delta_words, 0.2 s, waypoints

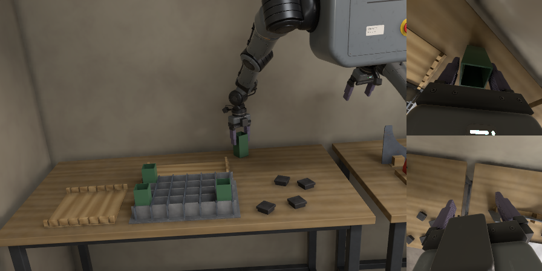R 607 452 1600, -11 90 42, 95 -2 30, 94. L 123 663 1719, 0 100 0, 86 0 51, 66. Base. Camera 742, -3 34 94, 100 8 0

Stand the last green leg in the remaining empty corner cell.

R tipaway 0 L right 1 tipaway 0 close 21 B500501500
